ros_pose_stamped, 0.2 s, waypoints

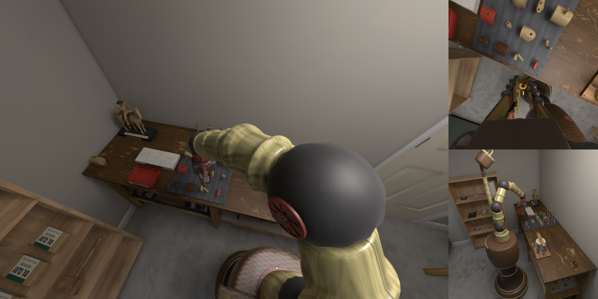R 362 390 1070, 0 1 -100, 49 -87 -1, 16. Base. Head 16 52. Camera 47 216 1766, 59 16 -79, 27 -96 0
pose: {position: {x: 0.3619, y: 0.3896, z: 1.0695}, orientation: {x: -0.968, y: -0.251, z: 0.000, w: 0.007}}
gripper: {position: 0.0157}
base: {forward: 0.0000, left: 0.0000, turn_left: 0.000}
head: {pan: 0.272, tilt: 0.909}

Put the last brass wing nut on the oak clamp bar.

pose: {position: {x: 0.3730, y: 0.3218, z: 1.0688}, orientation: {x: -0.961, y: -0.276, z: 0.001, w: 0.002}}
gripper: {position: 0.0088}
base: {forward: 0.0000, left: -0.0001, turn_left: 0.000}
